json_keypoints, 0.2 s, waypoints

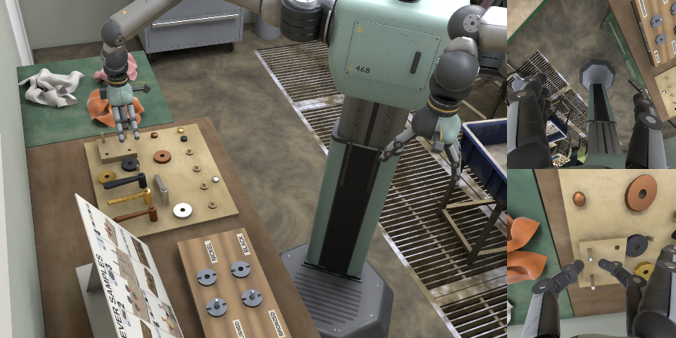R 144 -748 97, 6 4 -100, 77 63 7, 21, tips 0 -21 145, 23 101 131, 0 18 146, -23 102 129. L 394 116 428, 0 0 -100, 0 -100 0, 126, tips 0 76 145, 23 -74 147, 0 -74 147, -23 -74 147. Base. Camera 1307 -10 1160, -71 -18 -68, -31 95 6
{"right": {"points": [137.6, -753.5, 216.3, 128.4, -761.4, 95.2, 160.3, -735.5, 98.1], "thumb": [0.0, -20.5, 145.0], "index": [23.0, 100.8, 130.9], "middle": [0.0, 18.3, 146.4], "ring": [-23.0, 102.5, 129.3]}, "left": {"points": [394.7, 115.7, 547.7, 394.4, 42.8, 427.6, 394.3, 188.9, 427.8], "thumb": [0.0, 75.7, 144.9], "index": [23.0, -74.1, 146.5], "middle": [0.0, -74.1, 146.5], "ring": [-23.0, -74.1, 146.5]}, "base": [0.0, 0.0, 0.000]}

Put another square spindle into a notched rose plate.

{"right": {"points": [136.4, -754.2, 215.2, 127.2, -762.4, 94.1, 159.1, -736.6, 96.9], "thumb": [0.0, -21.0, 144.8], "index": [23.0, 103.8, 128.0], "middle": [0.0, 18.4, 146.3], "ring": [-23.0, 101.9, 129.6]}, "left": {"points": [394.2, 115.7, 547.9, 394.1, 42.8, 427.8, 394.0, 188.9, 428.0]}, "base": [-0.1, 0.0, 0.000]}
